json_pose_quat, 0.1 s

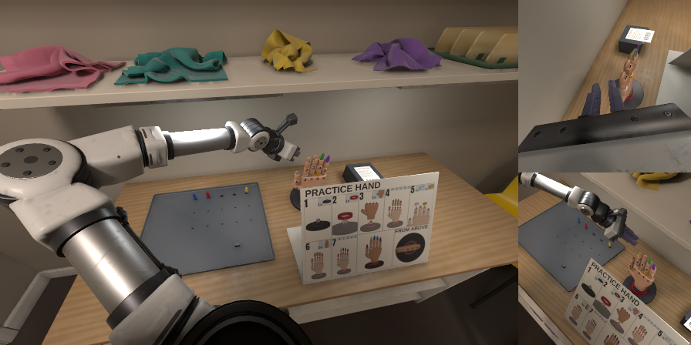R 754 -216 249, 42 -68 -61, -85 -53 1, 16. Base. Camera 253 -13 629, 73 -12 -67, -16 -99 0
{"arm": {"position": [0.754, -0.216, 0.249], "rotation": [0.219, 0.785, -0.432, 0.386], "gripper": 0.016}, "base": [0.000, 0.000, 0.000]}

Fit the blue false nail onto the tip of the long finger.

{"arm": {"position": [0.760, -0.185, 0.237], "rotation": [0.178, 0.831, -0.344, 0.400]}}
